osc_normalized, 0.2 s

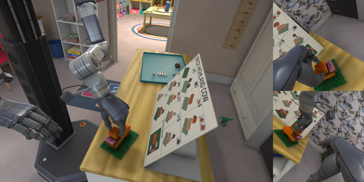R 346 -277 927, 43 8 -90, 85 30 44, 96, tips 15 -12 123, 21 106 124, 4 106 125, -13 107 122, -28 104 102. L 490 -126 872, 2 -2 -100, -100 2 -2, 14, tips 13 -27 124, 15 -68 125, 7 -45 63, -10 -43 56, -22 -42 51. Base. Camera 700 -406 1311, -35 71 -61, 88 48 6

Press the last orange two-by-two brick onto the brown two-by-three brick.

[0.000, 0.000, 0.000, 0.000, 0.000, 0.000, -1.00, 0.000, 0.000, 0.000, 0.000, 0.000, 0.000, 0.000, 0.000, 0.000, 0.000, 0.000, 0.000, 0.000, 0.000, 0.000, -0.001, -0.003, -0.010, 0.000, 0.000, 0.000, 1.00, 0.000, 0.000, 0.000, 0.000, 0.000, 0.000, 0.000, 0.000, 0.000, 0.000, 0.000, 0.000, 0.000, 0.000, 0.000, 0.000, 0.000, 0.000]
